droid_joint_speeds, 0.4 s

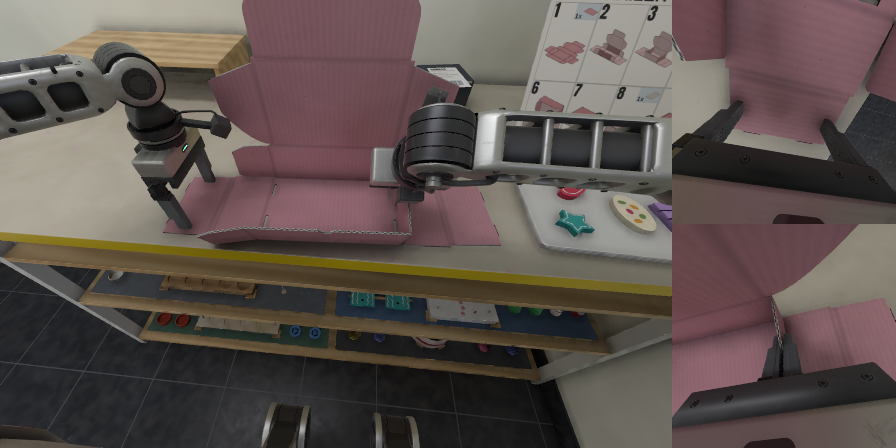R joints 84 31 -91 116 -135 85 -94, 485 -69 45, 62 2 -78, 3 -100 0, 2. L joints 89 59 -94 101 89 -86 -46, 447 288 15, 0 0 -100, -100 -3 0, 108. Torso joints 344. Base. Head 5 50. Camera 115 6 363, 64 6 -76, 9 -100 0

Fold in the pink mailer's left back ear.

[0.00, 0.01, 0.00, 0.01, 0.00, 0.00, 0.00, 1.00, 0.06, 0.04, 0.12, -0.09, 0.18, -0.05, -0.13, 0.15, 0.000, 0.000, 0.000, 0.000, 0.00, 0.00]
